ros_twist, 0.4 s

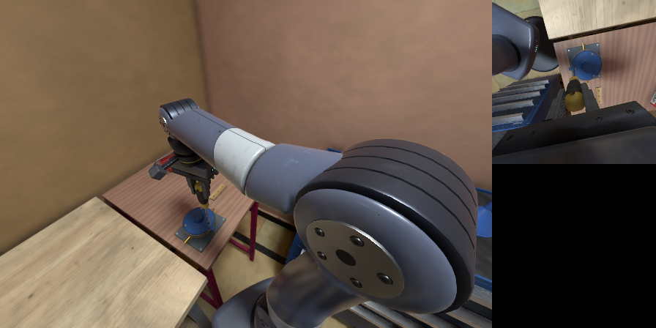R 371 112 237, 1 0 -100, 72 69 1, 31. Base. Camera 19 121 612, 71 -30 -64, -39 -92 0

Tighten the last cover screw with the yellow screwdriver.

twist: {linear: {x: 0.000, y: 0.000, z: -0.021}, angular: {x: -0.01, y: 0.01, z: 0.55}}
gripper: {position: 0.021}
cmd_vel: {linear: {x: 0.000, y: 0.000}, angular: {z: 0.000}}
